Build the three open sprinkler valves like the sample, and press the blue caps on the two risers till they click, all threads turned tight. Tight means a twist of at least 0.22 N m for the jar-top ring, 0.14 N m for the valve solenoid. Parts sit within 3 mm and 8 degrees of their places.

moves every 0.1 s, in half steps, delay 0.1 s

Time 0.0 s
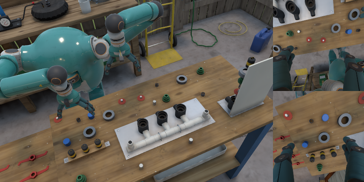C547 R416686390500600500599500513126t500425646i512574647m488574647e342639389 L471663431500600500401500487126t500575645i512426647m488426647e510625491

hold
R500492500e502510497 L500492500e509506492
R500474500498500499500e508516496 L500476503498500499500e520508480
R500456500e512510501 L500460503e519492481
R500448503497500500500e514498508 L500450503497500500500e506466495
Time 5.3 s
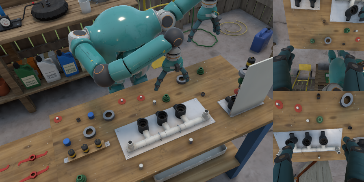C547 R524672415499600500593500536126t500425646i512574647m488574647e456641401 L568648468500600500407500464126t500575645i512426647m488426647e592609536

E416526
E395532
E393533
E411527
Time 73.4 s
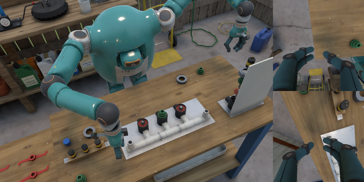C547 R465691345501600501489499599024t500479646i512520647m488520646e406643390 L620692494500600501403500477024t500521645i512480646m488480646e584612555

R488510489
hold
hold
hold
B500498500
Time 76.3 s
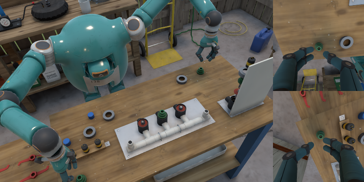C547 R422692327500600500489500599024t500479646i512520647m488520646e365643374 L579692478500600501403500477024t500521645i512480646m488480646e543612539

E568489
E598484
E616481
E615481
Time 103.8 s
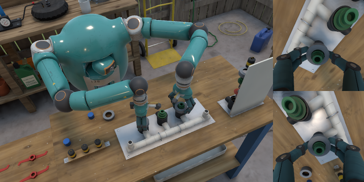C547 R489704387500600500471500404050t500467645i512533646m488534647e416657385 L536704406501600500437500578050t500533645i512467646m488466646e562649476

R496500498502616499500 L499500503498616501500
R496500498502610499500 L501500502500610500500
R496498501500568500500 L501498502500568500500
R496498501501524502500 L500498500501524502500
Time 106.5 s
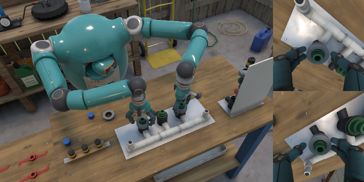C547 R488704387500600500599500515065t500458645i512540646m488540647e414653383 L536704405500600500458500409065t500542645i512460647m488459646e562649475

R501500497500384500500 L503498501502382499500
R502500499500382500500 L503500501502382499500
R502500499500382500500 L500500500503384501500
R502500499498382501500e500490500 L501500502501382502500
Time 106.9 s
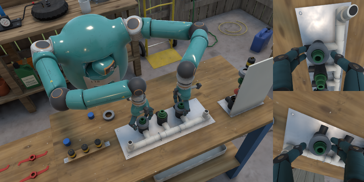C547 R488704386500600500552500586065t500458645i512540646m488540647e414653383 L537704405500600500543500410065t500542645i512460647m488459646e562649476

R502500499498384501500 L499500503501382502500
R502498499500384500500 L499500503503384501500
R502500499500382500500 L499500503503382501500
R502500499500382500500 L500500500502382499500
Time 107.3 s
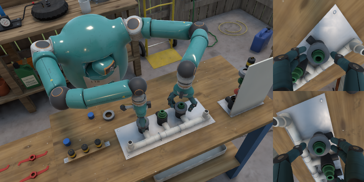C547 R488703386500600500467500595065t500458645i512540646m488540647e414651383 L537704406500600500597500476065t500542645i512460647m488459646e563649476

R503500501498384501500e501490502 L499500503502382499500e500492500
R503500501498384501500 L498500501503384501500
R501500502500390500500 L498498501501390502500
R501502502500432500500 L498502501501430502500
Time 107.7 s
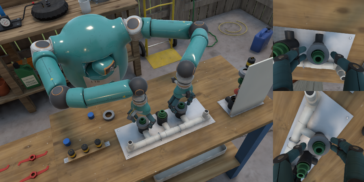C547 R489703386500600500407500536065t500458645i512540646m488540647e414650383 L537704406500600500581500559065t500542645i512460647m488459646e563648476

R500500500500476500500
hold
hold
Rt500504500i500496500m500496500 Lt500496500i500504500m500504500
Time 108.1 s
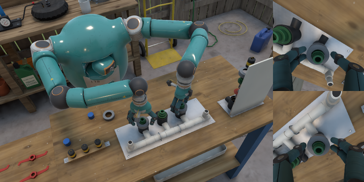C547 R489704386500600500401500517065t500458645i512540646m488540647e414650383 L537704406500600500567500574065t500542645i512460647m488459646e563648477

R500502500t500505500i500495500m500495500 L500502500t500495500i500505500m500505500
Rt500505500m500495500 Lt500495500i500505500m500505500
R500500500500508500500t500505500i500495500m500495500 L500500500500508500500t500495500i500505500m500505500
R500500500500548500500t500505500i500495500m500495500 L502500499499548498500t500495500i500505500m500505500
R499500498500592500500t500499500i500495500m500499500e497500499 L502500499499592498500t500499500i500501500m500499500
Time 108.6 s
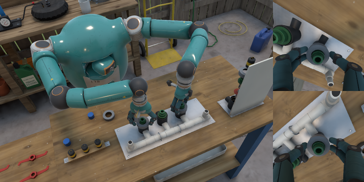C547 R489704386500600500403500523055t500463645i512535647m488536647e414651383 L537704406500600500572500569055t500536645i512464647m488464646e563648476

R497500499500612500500t500501500i500499500 L502500499497614499500t500488498i500509499m500509499
R497500499500616500500t500513497i500491498m500490498 L502500499498616501500t500475493i500519496m500519496
R500502500499618498500t500527492i500482495m500479495 L502500499500616500500t500465487i500527493m500528493
R500502500499618498500t500536487i500474492m500471492e497500499 L501500497497618499500i500527492e499496498
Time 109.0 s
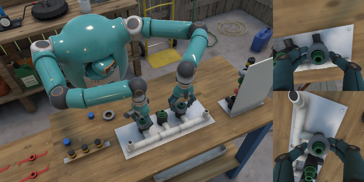C547 R488704386500600500452500588052t500465645i512533646m488536647e414652383 L537704406500600500600500493052t500534645i512466647m488465646e562649476

R498500501502616499500t500533488m500471492 L499500496497618499500t500465487i500528492m500529492
R500500500502616499500t500534488i500473493m500470492 L498500497497618499500
R500500500500618500500t500533488i500473492 L498500497497618499500
R500500500500618500500e500502500 L496500498497618499500
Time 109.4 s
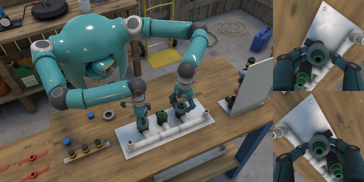C547 R488704387500600500536500593050t500467645i512532646m488535646e414653383 L537705406500600500558500419050t500534645i512466646m488466646e562649476

R499500498500616500500 L496500498497618499500
R499500498500618500500 L496500498497618499500
R499500498499618498500 L494500499497618499500
R498500497499618498500e499502498 L496500501497618499500e501494502
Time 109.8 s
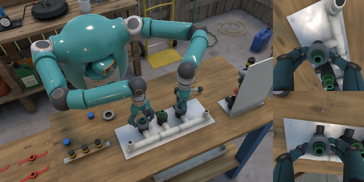C547 R488704387500600500595500532050t500467645i512533646m488535646e414654383 L537705405500600501475501403050t500534645i512467646m488466646e562650475

R498500497500618500500 L496500501496618501500
R498500497500618500500 L494500502496618501500
R498500497502618499500 L495500503498616501500
R497500495502618499500 L495500503498618501500
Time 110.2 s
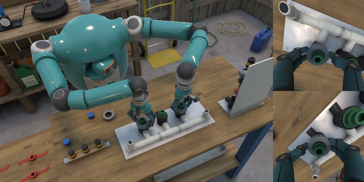C547 R489704388500600500585500448050t500467644i512533646m488535646e415656384 L536705405501600500409501458050t500534645i512467646m488466646e562649475

R497500495500618500500e500502500 L496500505497618502500
R495500496501618502500 L498500504497618502500
R495500496500620500500 L498500504498618501500
R495500496500618500500 L499500506499618503500e501494504
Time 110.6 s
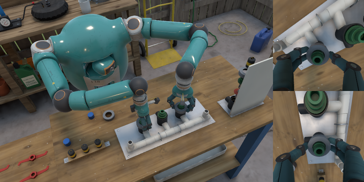C547 R489704387501600500514500401050t500467645i512533646m488535646e415657384 L536705405501600500410501543050t500534645i512467646m488466646e562650475

R494500499501618502500 L501500504499618503500
R494500499501618502500 L501500504500618500500
R494500499500616500500e500508500 L502500503500616500500
R494500499502610499500 L502500503500610500500
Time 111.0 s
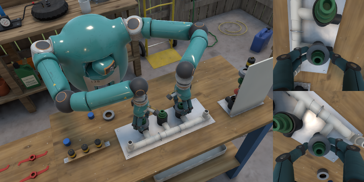C547 R490705386500600500433500426050t500467645i512532646m488535646e416659385 L536705406501600499476501597050t500534645i512467646m488466646e562649476

R496500501502570499500 L502500503500568500500
L501500502501524502500
hold
L501498502502500499500
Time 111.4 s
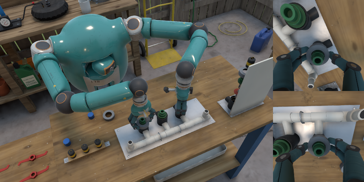C547 R489705386501600500408500460050t500466645i512532646m488535646e416660385 L536705406500600500517500599050t500534645i512467646m488466646e563650477

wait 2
R497498502t500526492i500480495m500477495 Lt500473492i500521495m500522495
Rt500509498i500493499m500492499 Lt500491498i500507499m500508499
R497496502t500499500i500501500m500501500 L501496502t500501500i500499500m500499500
R498498504501492502500t500498500i500502500m500502500 L501496502500492500500t500502500i500498500m500498500
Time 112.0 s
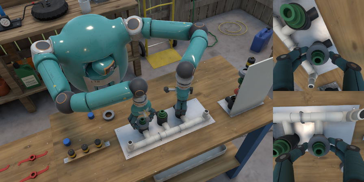C547 R489705386500600500408500460052t500464645i512532646m488535647e416660385 L536705406500600500518500598053t500534645i512465647m488464646e563649476

R498498504500452500500t500498500i500504500m500504500 L500498500501454502500t500503500i500497500m500497500
R499498506500410500500t500497500i500504500m500505500 L500498500503414501500t500504500i500497500m500497500
R498498504498390501500t500495500i500507500e497484495 L497500499503396501500t500506500i500495500m500496500
R498500501498386501500 L498500497502392499500
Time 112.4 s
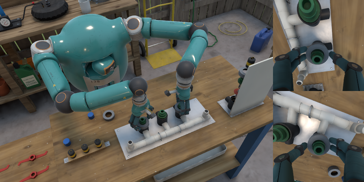C547 R489704387500600500443500418061t500461645i512537646m488539647e415658385 L536705406500600500465500594061t500539645i512461647m488461646e562650476

R498500501500386500500t500498500i500504500m500501500 L499500498502392499500t500503500i500498500m500499500e499494498
R498500501500388500500i500501500 L499500498501392502500
R498500501500388500500 L499500498501392502500
R498502501498388501500 L499502498503392501500
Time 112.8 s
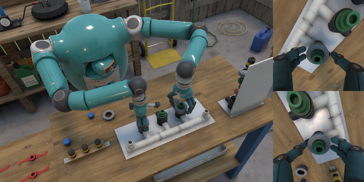C547 R488704387500600500525500403065t500459645i512541646m488540647e415657384 L536705406500600500408500539065t500542645i512459647m488459647e562649476

R499500498498388501500 L501500497502392499500
R497500499500388500500 L501500497502392499500
R497500499500388500500e497488495 L502500499501392502500
R499500498498388501500 L502500499501392502500
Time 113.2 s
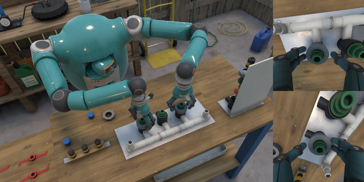C547 R488704387500600500589500454065t500459645i512541646m488540647e414655383 L536705405500600500408500460065t500542645i512459647m488459647e562649475

R499498498498388501500 L502500499502392499500
R499498498500386500500 L502500499502392499500e500492500
R499500498500386500500 L502500499503392501500
R499500498498388501500 L501498502501392502500
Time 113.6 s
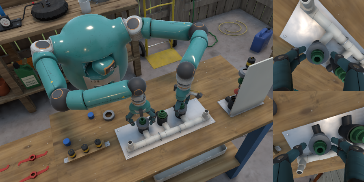C547 R488704387501600500593500536065t500459645i512541646m488540647e413653383 L536705405500600500466500406065t500542645i512459647m488459647e562649475

R501500497498388501500 L501500502500392500500
R502500499498394501500 L503500501502398499500
R500500500500434500500e500492500 L503500501503436501500
R500500500500476500500
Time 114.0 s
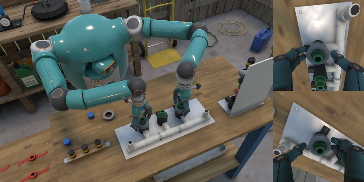C547 R488704386500600500548500588065t500459645i512541646m488540647e413653383 L537705405500600500532500405065t500542645i512459647m488459647e562649476

hold
L498502501500500500500
hold
R500500500
Rt500504500i500496500m500496500 Lt500496500i500504500m500504500
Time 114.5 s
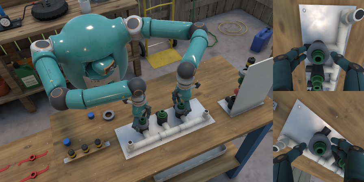C547 R488704386500600500547500588065t500459645i512541646m488540647e413652383 L537705405500600500534500406065t500542645i512459647m488459647e562649476

R500502500t500505500i500495500m500495500 Lt500495500i500505500m500505500
Ri500495500m500495500 L500502500i500505500m500505500
Rt500505500i500495500m500499500 Lt500495500i500505500m500505500
R500500500500508500500t500505500i500495500m500501500 L500500500500508500500t500495500i500505500m500505500
R500502500500546500500i500500501m500501500 L499500498500550500500t500499500i500505500m500500501
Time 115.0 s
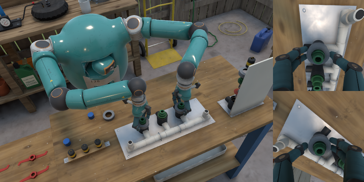C547 R488704386500600500548500588056t500464645i512536646m488538647e413652383 L537705405500600500533500406055t500537645i512464647m488464647e562649476

R500502500500588500500t500505500i500496500m500495500 L499500498497594499500t500494499m500505499
R500500500502606499500t500517496i500485497m500484497 L499500498497612499500t500481495i500514497m500515497
R501502502502610499500t500529490i500474493m500474494e500502500 L499502498497616499500t500468489i500524493m500525493
R500502500500612500500t500533488i500471492m500472493 L497500499498618501500t500465487i500527492m500527492
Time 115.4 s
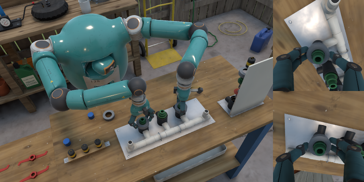C547 R488705387500600500591500542052t500467645i512535647m488537647e414654383 L537705405500600500467500406052t500535645i512466647m488465646e562649476

R500500500500612500500t500534487i500471492m500472493 L497500499497618499500t500465487i500528492m500528492
R501500497502612499500i500471492 L497500499497618499500e500494500
R501500497502612499500m500472493 L496500501497618499500
R499500496500612500500e502504499 L497500502498618501500
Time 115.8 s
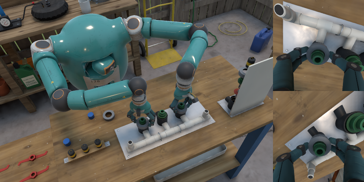C547 R488705388500600500592500461050t500468645i512534646m488536646e414656384 L536705405500600500406500466050t500534645i512467646m488466646e562649476

R499500496500612500500 L498500501498618501500
R498500497500614500500 L498498501498618501500
R497500495500612500500 L498498501498614501500
R497500495500612500500e499504503 L498498501498596501500e499494503
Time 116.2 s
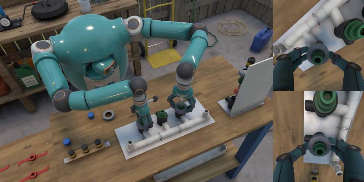C547 R489705388500600500533500406050t500468645i512534646m488536646e415657384 L536705406500600500414500551050t500534645i512467646m488466646e562650476

R497500495502610499500 L498498501498574501500
R495500496502594499500 L498498501500542500500
R495498496501574502500 L498498501500518500500
R494500499501544502500
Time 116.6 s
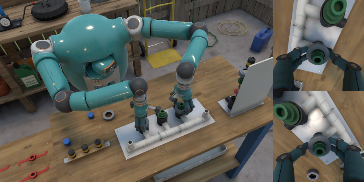C547 R490705387501600500462500407050t500468645i512533646m488536646e416658385 L536705406500600500442500582051t500534645i512466646m488466646e562649476

R491500501
hold
hold
R491498501t500518495i500486497m500485497 Lt500482495i500515497m500514497
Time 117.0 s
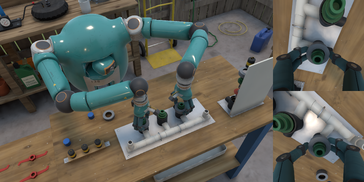C547 R490705387501600499453500412050t500467645i512533646m488536646e416659385 L537705406500600500443500582051t500534645i512466647m488466646e562649476

Rt500499500i500499500m500499500 L494496499t500501500i500501500m500501500
Rt500499500i500501500m500501500 Lt500502500i500499500m500499500
R491494501t500498500i500503500m500503500 L494494499t500502500i500498500m500497500
R496482501t500498500i500504500m500504500 L496482501t500503500i500497500m500497500
R497466499t500494500i500507500m500507500e502474496 L498468501t500507500i500493500m500493500
